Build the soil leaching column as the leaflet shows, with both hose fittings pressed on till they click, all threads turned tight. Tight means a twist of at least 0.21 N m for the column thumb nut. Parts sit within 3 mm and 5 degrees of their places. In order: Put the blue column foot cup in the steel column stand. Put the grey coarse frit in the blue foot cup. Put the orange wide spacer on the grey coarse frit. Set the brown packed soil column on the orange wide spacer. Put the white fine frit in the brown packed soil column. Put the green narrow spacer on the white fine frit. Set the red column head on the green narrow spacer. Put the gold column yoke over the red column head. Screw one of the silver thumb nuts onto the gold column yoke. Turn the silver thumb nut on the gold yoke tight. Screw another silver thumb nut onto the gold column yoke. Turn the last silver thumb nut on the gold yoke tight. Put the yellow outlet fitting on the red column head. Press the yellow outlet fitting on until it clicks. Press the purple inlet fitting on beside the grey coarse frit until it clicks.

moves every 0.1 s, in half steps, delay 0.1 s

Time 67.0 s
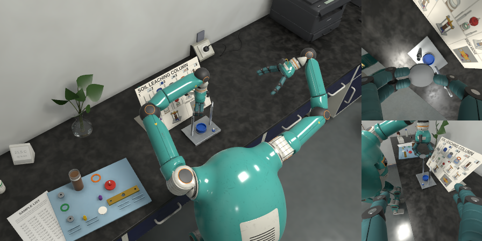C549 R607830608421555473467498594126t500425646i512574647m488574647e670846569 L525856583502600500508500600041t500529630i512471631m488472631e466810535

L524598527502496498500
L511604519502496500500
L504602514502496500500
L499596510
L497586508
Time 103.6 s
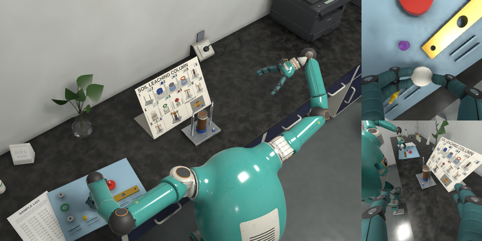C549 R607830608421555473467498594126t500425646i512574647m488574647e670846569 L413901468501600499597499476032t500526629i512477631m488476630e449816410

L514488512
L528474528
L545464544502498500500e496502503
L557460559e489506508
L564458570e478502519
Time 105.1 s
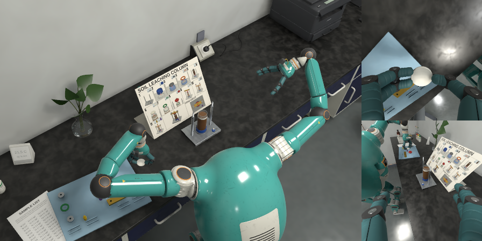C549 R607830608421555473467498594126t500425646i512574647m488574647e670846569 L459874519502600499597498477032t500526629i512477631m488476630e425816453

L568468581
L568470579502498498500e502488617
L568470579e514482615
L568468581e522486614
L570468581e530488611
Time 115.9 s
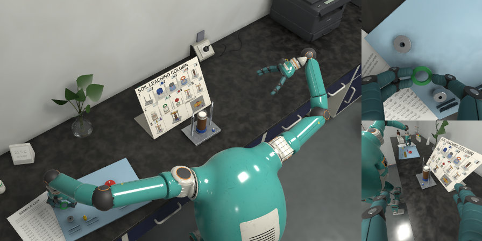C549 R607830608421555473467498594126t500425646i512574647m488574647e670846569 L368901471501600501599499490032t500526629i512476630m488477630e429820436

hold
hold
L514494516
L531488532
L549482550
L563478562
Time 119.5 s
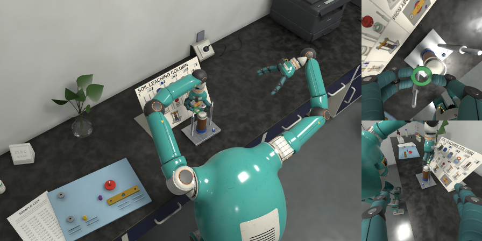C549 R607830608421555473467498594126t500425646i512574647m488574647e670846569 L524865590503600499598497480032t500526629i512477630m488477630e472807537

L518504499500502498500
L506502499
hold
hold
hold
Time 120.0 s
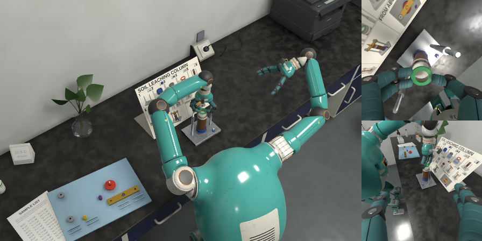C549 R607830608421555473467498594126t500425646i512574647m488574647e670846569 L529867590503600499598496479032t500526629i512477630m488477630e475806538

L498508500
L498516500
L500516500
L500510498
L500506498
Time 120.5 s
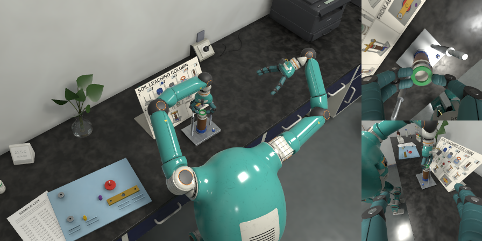C549 R607830608421555473467498594126t500425646i512574647m488574647e670846569 L529869590503600499598496479032t500526629i512477630m488477630e475807538

hold
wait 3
Lt500498499i500501500m500501500
Lt500499500i500500501m500501500
Lt500502500i500498500m500498500
Lt500503500i500497500m500497500
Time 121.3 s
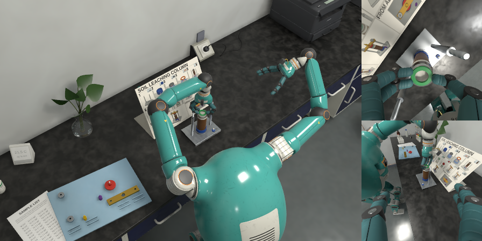C549 R607830608421555473467498594126t500425646i512574647m488574647e670846569 L529869590503600499598497479033t500527630i512477630m488477630e475807538

Lt500505500i500495500m500495500
hold
Li500496500m500496500
Lm500497501
Li500497501m500497501
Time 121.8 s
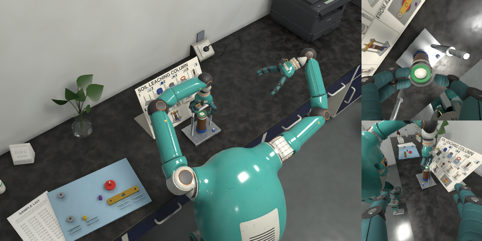C549 R607830608421555473467498594126t500425646i512574647m488574647e670846569 L529870590503600499598496479042t500531630i512472629m488473629e475808538

hold
L498490500502500500500t500499500
L496470501504500501500
L489450495512500502500
L478440489523502503500i500501500
L465444481533502501500m500501500
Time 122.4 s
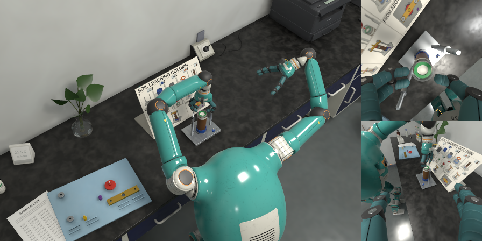C549 R607830608421555473467498594126t500425646i512574647m488574647e670846569 L528864590502600503598498479043t500531630i512470630m488471630e473804536

L456454472535502501500
L444472459535502503500t500499500
L432492445535500503500
L426510434531498502500e412492407
L421522430525498503500
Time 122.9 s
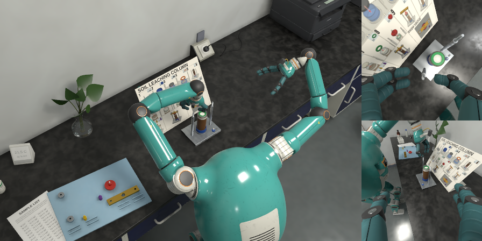C549 R607830608421555473467498594126t500425646i512574647m488574647e670846569 L515854581500594535597508479042t500530630i512471630m488471630e454796518

L419526431519498505500
L420528435513496506500
L418528437507494507500
L417526441501494510500e455520413
L415526443498494512500e466520416
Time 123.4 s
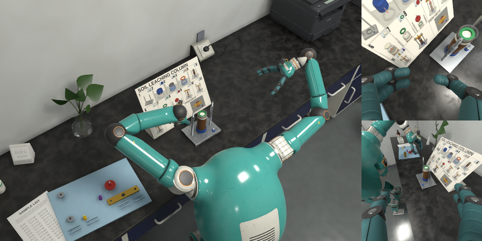C549 R607830608421555473467498594126t500425646i512574647m488574647e670846569 L493861564495586551598515484041t500530630i512471630m488472630e434800493

L414526446493494511500e470526417
L414528446490494512500e475530421
L414528448487494510500e483528424
L415532445485492508500e489526423
L417532443485494508500e495522420
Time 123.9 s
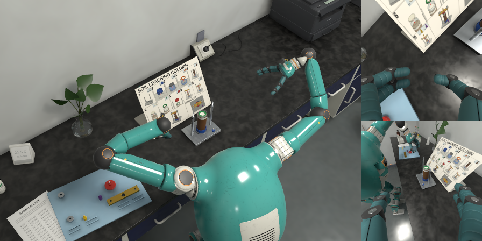C549 R607830608421555473467498594126t500425646i512574647m488574647e670846569 L467869547483588543596525489041t500530630i512471630m488472630e426809466

L421532439485494506500e497528420
L422534434484494502500
L424538432484494498500
L426538432483496496500
L427538429483496494500e517540423
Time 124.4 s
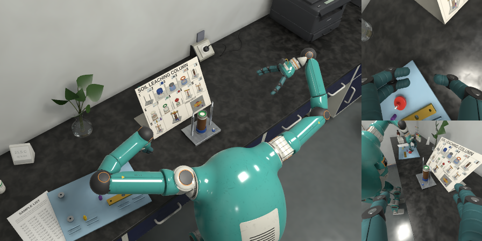C549 R607830608421555473467498594126t500425646i512574647m488574647e670846569 L445879530479593530596525490041t500530630i512471630m488472630e427818443

L430538431480496491500e517536435
L430540431480496487500
L428540431477496483500
L432540433477498483500
L441536440479498483500
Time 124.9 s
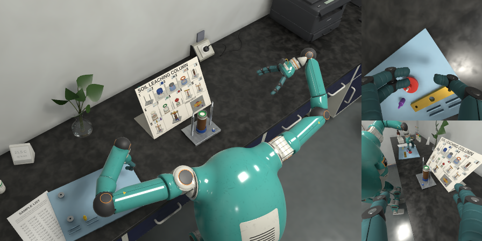C549 R607830608421555473467498594126t500425646i512574647m488574647e670846569 L426889511490599512599511489041t500530630i512471630m488472630e431824430

L453530450482498486500
L465520467487498492500e498504502
L479512481493498495500
hold
L500500498498500500500
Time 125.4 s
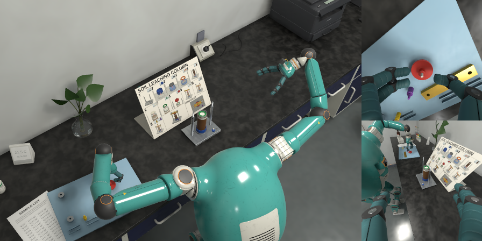C549 R607830608421555473467498594126t500425646i512574647m488574647e670846569 L417895501500600501599500490041t500530630i512471630m488472630e432825429

hold
L500500502
hold
hold
hold
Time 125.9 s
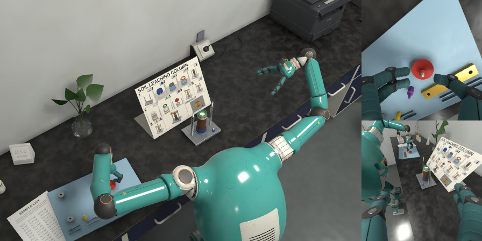C549 R607830608421555473467498594126t500425646i512574647m488574647e670846569 L417895501500600500599500490041t500530630i512471630m488472630e431825430

L502516498500500498500t500505504i500493506m500493506
L503530495t500507505
L503536495502500498500
L504532499m500497501
L502526500i500499500m500499500
L500522500
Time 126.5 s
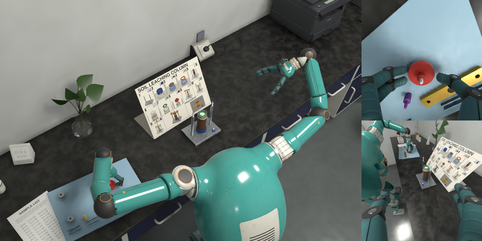C549 R607830608421555473467498594126t500425646i512574647m488574647e670846569 L418902501502600500599498490055t500536634i512464636m488465636e431824430

hold
L500504500
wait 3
Lt500495495i500505495m500505495
hold
Li500505495
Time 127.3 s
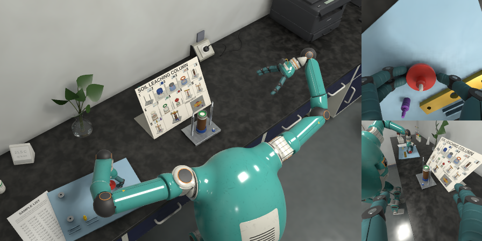C549 R607830608421555473467498594126t500425646i512574647m488574647e670846569 L418905501502600500599498490054t500536634i512465635m488465635e431824431

Lt500500501i500499500m500499500
Lt500499503i500501501m500501501
Lt500496502i500503501m500503500
Lt500493500i500506499m500506499
Li500505499
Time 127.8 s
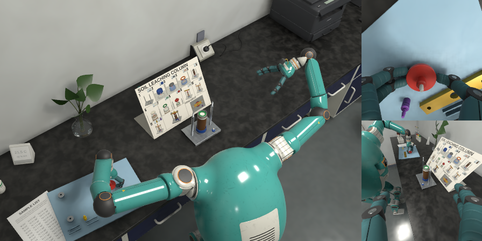C549 R607830608421555473467498594126t500425646i512574647m488574647e670846569 L418905501502600500600498490049t500534633i512468633m488468633e431824431

L500494500t500494497i500505497m500506497
L500482500
L500474500
L500470500
L500476500m500504499
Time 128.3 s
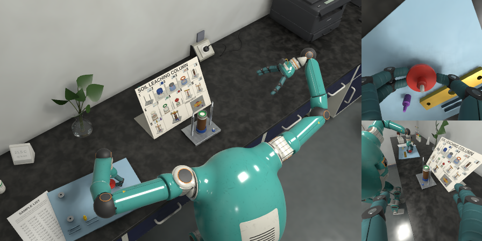C549 R607830608421555473467498594126t500425646i512574647m488574647e670846569 L418902501502600500600498490047t500533632i512469631m488469631e431824430

hold
hold
hold
L516490514
L532482528
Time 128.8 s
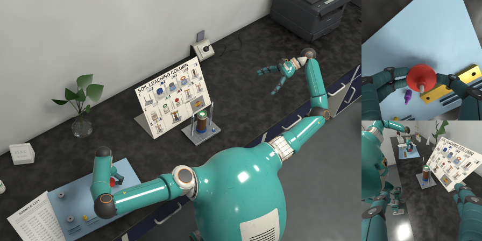C549 R607830608421555473467498594126t500425646i512574647m488574647e670846569 L419898501502600500599498490047t500533632i512469631m488468631e431824430

L551472543500502500500
L564468554
L573464562500502498500
L576460564500502498500
L576460564
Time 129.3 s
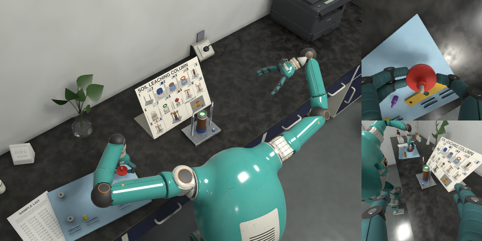C549 R607830608421555473467498594126t500425646i512574647m488574647e670846569 L434890514502600500599498488047t500533632i512469631m488468631e428821439

L578460566502502500500
L578460566502504498500e494462584
L578460566
L576458566
L578460566500502498500t500493497i500504499
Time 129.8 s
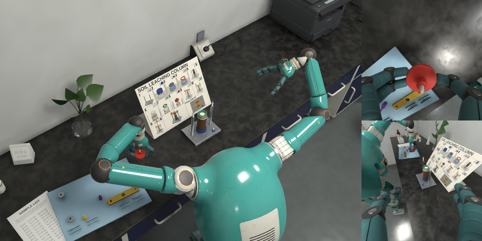C549 R607830608421555473467498594126t500425646i512574647m488574647e670846569 L457879533503600500599497486047t500533632i512469631m488468631e426810466

L578460566e521458592
L578462566502502500500e529456589
L578460566502502500500e537460588
L578460566502504498500e542464585
L576460566
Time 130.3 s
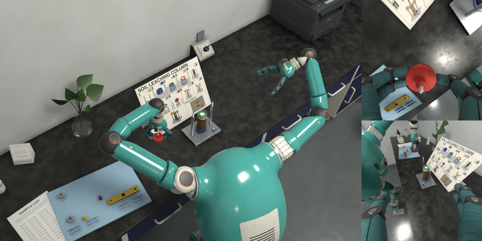C549 R607830608421555473467498594126t500425646i512574647m488574647e670846569 L476869549503600500599497484047t500532631i512469631m488468631e432800486

L576460566
L576464566500502500500
L576464568e563476574
L576464568502502498500e566478567
L576466568502502498500e568486565
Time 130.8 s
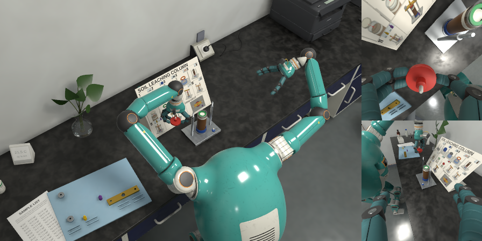C549 R607830608421555473467498594126t500425646i512574647m488574647e670846569 L497859567503600499598496482047t500532631i512469631m488468631e447793508

L578470566502504500500e572492565
L580476565e578498564
L582492565502502500500e579506561
L581512559502502498500e577516560
L566538541e557522546
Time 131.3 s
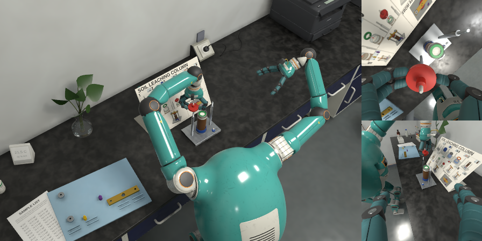C549 R607830608421555473467498594126t500425646i512574647m488574647e670846569 L521854586505600500598495480047t500532631i512469631m488468631e471793528

L549556521e535524531
L529554506e515520518
L514536498502502498500
L506520497
hold
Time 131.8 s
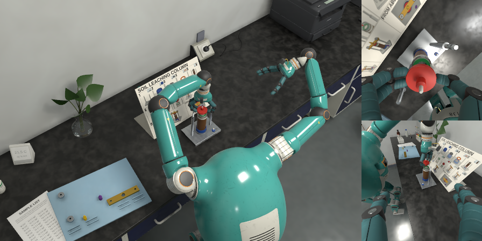C549 R607830608421555473467498594126t500425646i512574647m488574647e670846569 L529865588506600500598495479047t500532631i512469631m488468631e476797533

hold
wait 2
L501506508501500504500
L504514514499500506500
L506516511499500506500
L503516504
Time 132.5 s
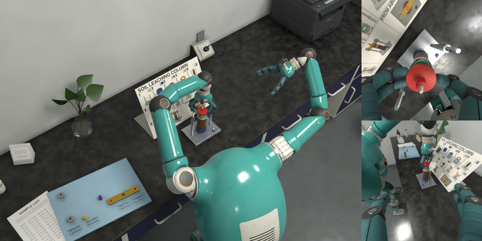C549 R607830608421555473467498594126t500425646i512574647m488574647e670846569 L529867590503600500598497479047t500532631i512469631m488468631e479799535

L500514500m500504500
L500512500
L500508500
hold
hold
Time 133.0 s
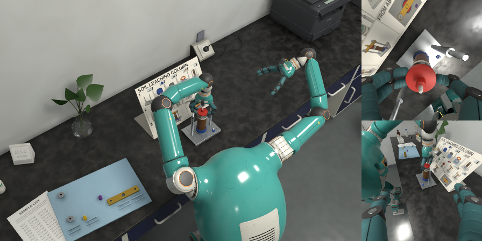C549 R607830608421555473467498594126t500425646i512574647m488574647e670846569 L530870590502600500598498479047t500532631i512469631m488468632e479800536

hold
hold
Lt500497499i500503499m500503500
Lt500500501i500501500m500501500
Lt500501502i500499502m500498502
Lt500502503i500497504m500497504
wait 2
Li500499502
Lt500501500i500499501
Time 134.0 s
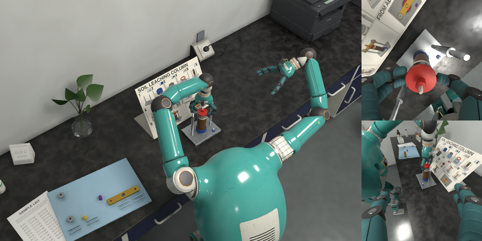C549 R607830608421555473467498594126t500425646i512574647m488574647e670846569 L530870590502600500598498479053t500535634i512465635m488464636e479800536

L500488500
L500468500t500502501
L487450492508504499500
L460442477522510499500
L434446459536516501500e409444414
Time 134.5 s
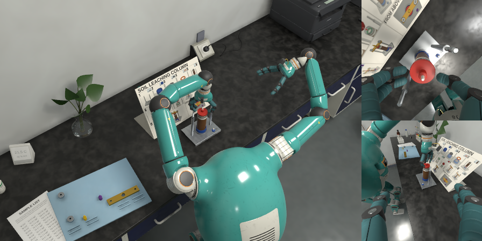C549 R607830608421555473467498594126t500425646i512574647m488574647e670846569 L526861588503600507597499476055t500537635i512464636m488464636e473794530

L413456442543522502500e387450387
L405470427543522504500
L403482417537520507500
L403492411528518510500e393528376
L404496411518516514500e410542379
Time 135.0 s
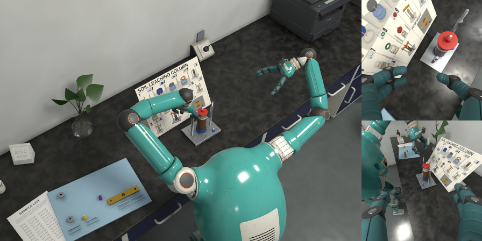C549 R607830608421555473467498594126t500425646i512574647m488574647e670846569 L503854572503591541591514462055t500537635i512464636m488464636e448788504

L404498411509514519500e433540382
L406498410501512522500e446546389
L408496408493512525500e459548395
L410500406486510526500
L414502403481510525500
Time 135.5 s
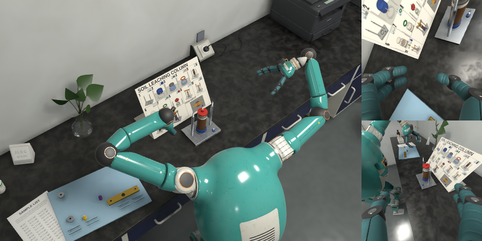C549 R607830608421555473467498594126t500425646i512574647m488574647e670846569 L478853548492588546581533451055t500537635i512464636m488464636e430800472

L417504401477512521500
L421514400472514516500
L423528400467514511500
L426544403466514505500
L432560409469516498500
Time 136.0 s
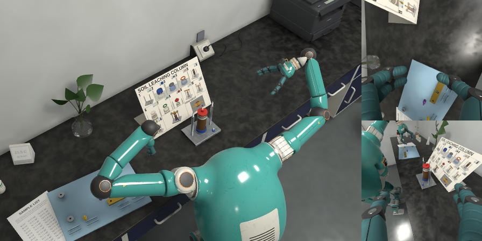C549 R607830608421555473467498594126t500425646i512574647m488574647e670846569 L454859518483595525568530433055t500537635i512464636m488464636e428818440

L439574412473516492500
L444586419477514491500
L451596426479514491500e537536430
L458600435480514491500e531530447
L464596443484512490500
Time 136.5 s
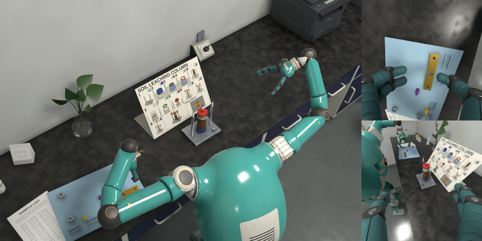C549 R607830608421555473467498594126t500425646i512574647m488574647e670846569 L440883497494600507559509420055t500537635i512464636m488464636e437829419

L471584452489510492500
L479568463491510493500
L484546476493506497500
L490528487498504498500e503504495
L495512495500502498500
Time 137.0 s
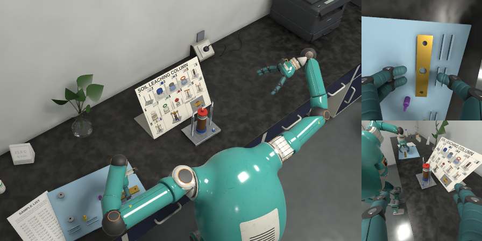C549 R607830608421555473467498594126t500425646i512574647m488574647e670846569 L435899489500600500553500415055t500537635i512464636m488464636e441829415

hold
hold
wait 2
L500506500t500495495i500505495m500505495
L502512498
L502514498498498500500t500496495
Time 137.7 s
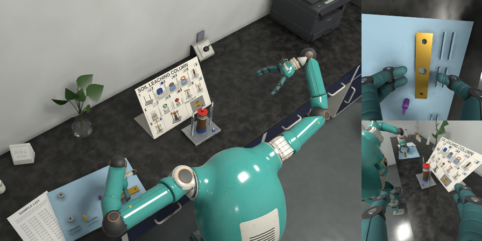C549 R607830608421555473467498594126t500425646i512574647m488574647e670846569 L435900488500600500553500415047t500533632i512468632m488468633e441830415

L500514498i500503498m500503498
L500514498i500504499m500504499
L500514500t500499500
L500514500t500498500e497486507
L500514500t500497500i500501500m500501500e497484507
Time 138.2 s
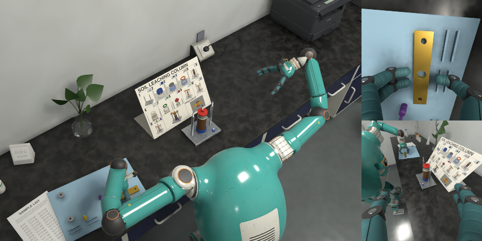C549 R607830608421555473467498594126t500425646i512574647m488574647e670846569 L435904488500600499554499416042t500532629i512472631m488472631e440829416

L500514500t500497500
L500512500
hold
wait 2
L500504500t500500501
hold
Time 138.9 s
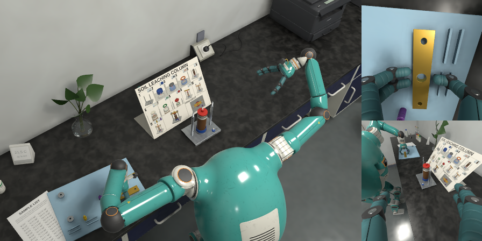C549 R607830608421555473467498594126t500425646i512574647m488574647e670846569 L435906488500600499554499416038t500528629i512473630m488473631e439826417

Lt500500502
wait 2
Lt500496501i500505500m500505500
hold
Lt500496500i500505500m500505500
Lt500497500i500505500m500505500
Li500500501m500500501
Lt500500499i500502499m500502499
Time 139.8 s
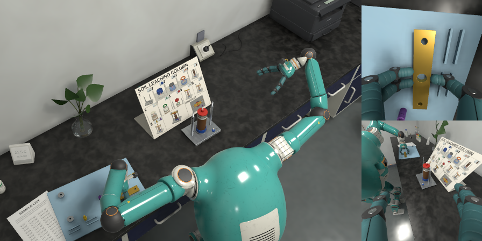C549 R607830608421555473467498594126t500425646i512574647m488574647e670846569 L435906488500600499554499416029t500524629i512478631m488478631e439826418

Lt500496497i500505497m500505497
Lt500491495i500510495m500510495
L500496498t500490496i500510496m500510496
L500484498t500489496i500511496m500511496
L500474500t500488495i500510497
L500470502t500487494i500510497m500510497
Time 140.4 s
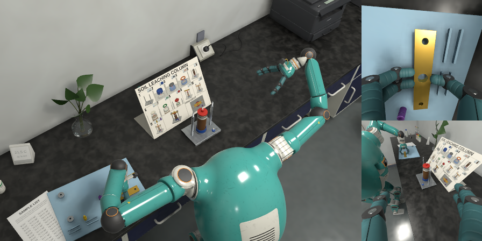C549 R607830608421555473467498594126t500425646i512574647m488574647e670846569 L435905488500600499554499416026t500524629i512480629m488480629e440827417

L500476502t500486493
L500488500
hold
hold
L514492514
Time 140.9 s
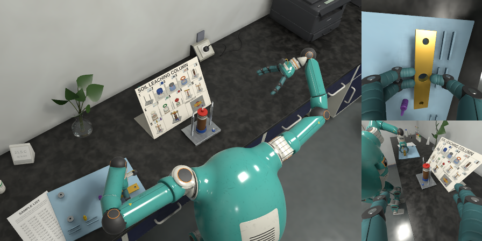C549 R607830608421555473467498594126t500425646i512574647m488574647e670846569 L434900488500600499554499416025t500523630i512481630m488481630e440827416

L532480530
L549470548498498498500e466490545
L561464560e457488565
L568458567498498498500
L572456569495498497500
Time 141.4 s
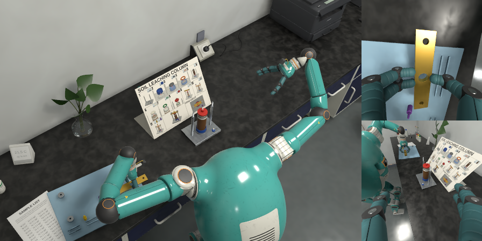C549 R607830608421555473467498594126t500425646i512574647m488574647e670846569 L448892500501600498555498416025t500523630i512481630m488481630e431823430

L573456571
L575456570497498496500
L575456570497496496500
L573456571497496496500e494452616
L573456571497498496500e508448612
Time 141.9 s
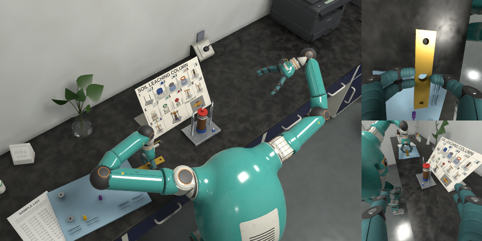C549 R607830608421555473467498594126t500425646i512574647m488574647e670846569 L466882517503600494556494418025t500523630i512481630m488481630e425815455

L573456571497498496500e517452609
L572458569497496496500t500486491i500509496e527458605
L575456570497498496500e532460600
L573460571497498496500e542464597
L573460571497498496500e547466588
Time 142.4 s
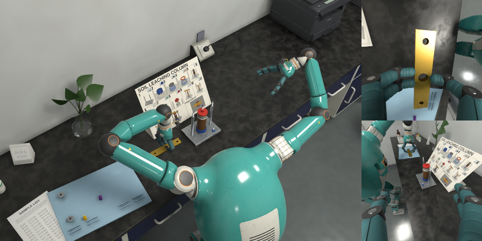C549 R607830608421555473467498594126t500425646i512574647m488574647e670846569 L486870536506599491558489419025t500523630i512481630m488481630e431802485

L573458571499498496500e552472583
L573460571497498496500e556476579
L572462569497498496500e561480576
L573464571498496498500e565486574
L573468574498496498500e571490573
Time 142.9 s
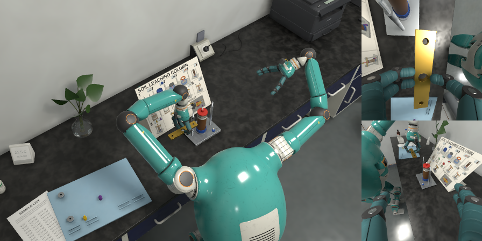C549 R607830608421555473467498594126t500425646i512574647m488574647e670846569 L506859554509599488559485421025t500523630i512481631m488481631e446795508

L571474577497498496500e574494568
L572480579
L570488581498498498500
L563496576498498498500
L552504567500498498500
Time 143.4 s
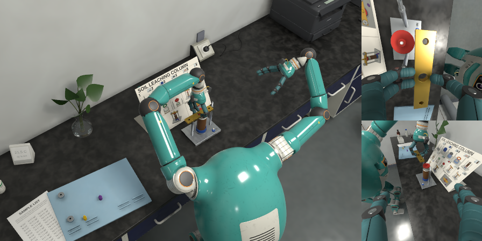C549 R607830608421555473467498594126t500425646i512574647m488574647e670846569 L527854577511598484560481423025t500523630i512481631m488481631e471796531

L536506552500498498500
L523504535
L510502517
hold
L500500500
